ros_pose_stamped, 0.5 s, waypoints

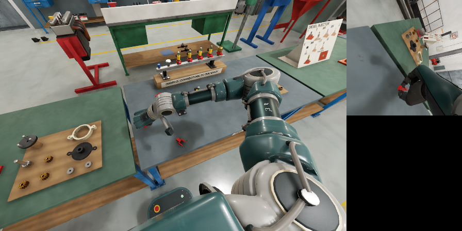R 474 -9 39, 41 0 -91, -2 100 -1, 2, tips 15 34 124, 16 58 126, 6 44 67, -10 40 59, -21 40 54. Base. Camera 122 -31 554, 55 -22 -80, -37 -93 0
pose: {position: {x: 0.4739, y: -0.0094, z: 0.0390}, orientation: {x: -0.010, y: 0.977, z: -0.001, w: 0.211}}
gripper: {position: 0.0019}
thumb: {thumb_x: 0.0152, thumb_y: 0.0344, thumb_z: 0.1243}
index: {index_x: 0.0165, index_y: 0.0583, index_z: 0.1258}
middle: {middle_x: 0.0060, middle_y: 0.0442, middle_z: 0.0672}
ring: {ring_x: -0.0100, ring_y: 0.0404, ring_z: 0.0595}
little: {little_x: -0.0214, little_y: 0.0397, little_z: 0.0542}
base: {forward: 0.0000, left: 0.0000, turn_left: 0.000}

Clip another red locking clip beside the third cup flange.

pose: {position: {x: 0.4697, y: -0.1018, z: 0.1085}, orientation: {x: -0.010, y: 0.978, z: -0.001, w: 0.210}}
gripper: {position: 0.0002}
thumb: {thumb_x: 0.0167, thumb_y: 0.0443, thumb_z: 0.1213}
index: {index_x: 0.0173, index_y: 0.0484, index_z: 0.1221}
middle: {middle_x: 0.0060, middle_y: 0.0447, middle_z: 0.0641}
ring: {ring_x: -0.0099, ring_y: 0.0420, ring_z: 0.0573}
little: {little_x: -0.0217, little_y: 0.0417, little_z: 0.0519}
base: {forward: -0.0001, left: 0.0001, turn_left: 0.000}
